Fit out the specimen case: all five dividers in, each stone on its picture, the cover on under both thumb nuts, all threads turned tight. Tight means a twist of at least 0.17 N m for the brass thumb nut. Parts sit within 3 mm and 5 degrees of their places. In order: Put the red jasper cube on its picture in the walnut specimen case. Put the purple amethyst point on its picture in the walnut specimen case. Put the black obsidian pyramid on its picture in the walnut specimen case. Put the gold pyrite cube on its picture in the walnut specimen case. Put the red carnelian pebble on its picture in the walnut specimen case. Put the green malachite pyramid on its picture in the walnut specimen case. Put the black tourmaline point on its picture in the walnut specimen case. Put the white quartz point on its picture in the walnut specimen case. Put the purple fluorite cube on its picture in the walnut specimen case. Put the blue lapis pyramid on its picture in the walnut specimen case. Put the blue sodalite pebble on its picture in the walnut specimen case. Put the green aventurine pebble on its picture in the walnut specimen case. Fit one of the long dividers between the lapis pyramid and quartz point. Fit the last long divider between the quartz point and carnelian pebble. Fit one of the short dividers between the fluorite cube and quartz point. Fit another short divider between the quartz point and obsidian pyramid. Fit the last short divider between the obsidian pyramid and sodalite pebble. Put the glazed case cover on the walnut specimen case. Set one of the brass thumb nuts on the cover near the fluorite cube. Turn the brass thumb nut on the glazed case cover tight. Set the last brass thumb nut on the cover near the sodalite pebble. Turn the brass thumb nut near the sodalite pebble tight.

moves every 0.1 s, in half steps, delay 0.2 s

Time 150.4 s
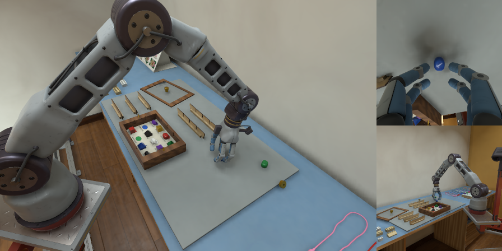C539 R530650390480598496519500402026t518479647i518522647m482522647r482477647e477527366

Rt500504500i500495500m500495500r500505500
R500502500t500504498i500493498m500496498r500504498
Rt500505498i500492498m500495498r500506498
Rt500506498i500491497m500494498r500506498
Rm500496499
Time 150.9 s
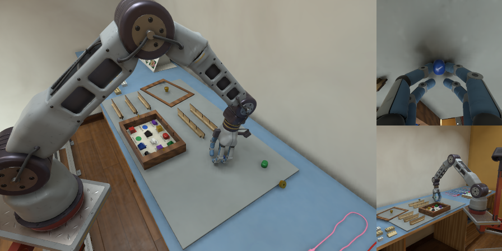C539 R530652390480598496520500402017t518484647i518517647m482514646r482485646e478528366

R498498501
R495486503500498500500
R490470506502496499500
R475454513503486498500
R458442524503474498500
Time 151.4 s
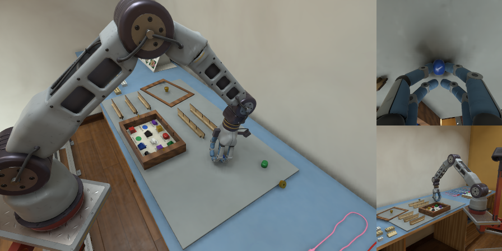C539 R529649391480598496521500402016t518484647i518517647m482510644r482490645e476525366

R436448538504456495500
R418464547506442494500
R405480552506432494500
R404490553504426495500
R402496554502422496500
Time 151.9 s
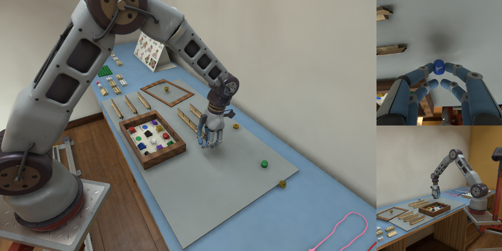C539 R511638401487599493561502421016t518484647i518517647m482510644r482490645e459512370

R402500554501422494500
R400500555500422496500
R400500555498422497500
R402500554496422500500
R402500554493424500500
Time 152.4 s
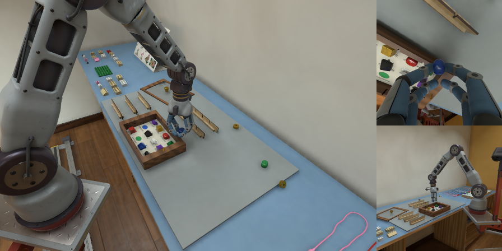C539 R487637414498599488597499475016t518484647i518517647m482510644r482490645e441505378

R403502556493428500500
R404504553493432500500
R410512549494446501500
R422520544494462501500
R446524531497478502500
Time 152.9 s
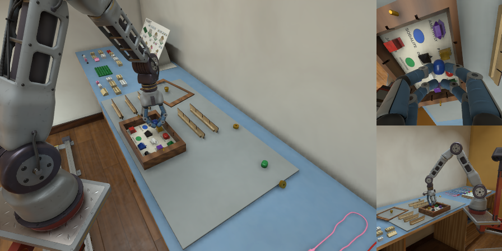C539 R458639430510598483589498545016t518484647i518517647m482510644r482490645e426504386

R470524516
R490514506
R497506502
hold
hold
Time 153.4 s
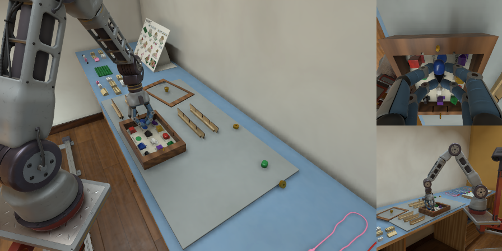C539 R450643435511598483584500554016t518484647i518517647m482510644r482490645e423507392

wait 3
R500510500500498500500
R501520502
R501524502
R501520502
R500516500
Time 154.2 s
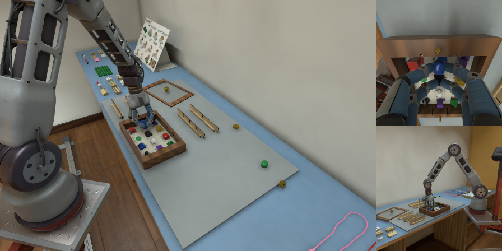C539 R450646435511598483584500555016t518484647i518517647m482510644r482490645e424509394

R500508500
R500502500
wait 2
Rt500503499i500496499
Rt500501500i500499500
Rt500499500i500501500m500501500r500499500
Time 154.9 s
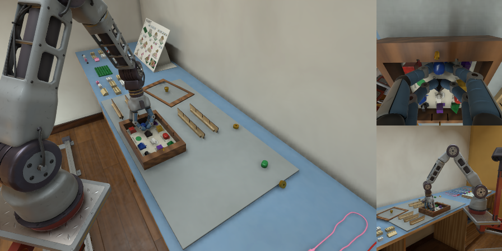C539 R450649435511598483584500555016t518484647i518517647m482510644r482490645e424510396

hold
Rt500499499i500501499m500502500r500498500
Rt500499500i500501500m500502500r500498500
Rt500496500i500504500m500504500r500496500
Ri500503500
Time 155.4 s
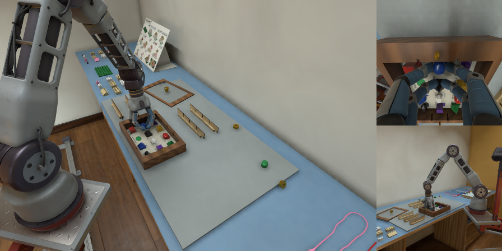C539 R450649435511598483584500555020t518482647i518518647m482511644r482489645e424510396

Rt500498500i500501500m500506501r500494501
Rm500505502r500494502
Rm500505502
Rr500497501
Rm500502501
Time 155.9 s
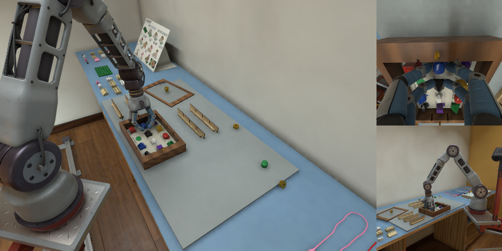C539 R450649435511598483584500555025t518479647i518520647m482519646r482481646e424510395

Rr500499500
Rm500501500r500499500
R500494500t500497500i500503500m500504500r500496500
R500480500t500494500i500507500m500507500r500493500
R507468496t500491500i500510500m500510500r500490500
R521462489500504500500t500490500i500511500m500511500r500489500
R545464481502514499500t500491500i500510500m500510500r500490500
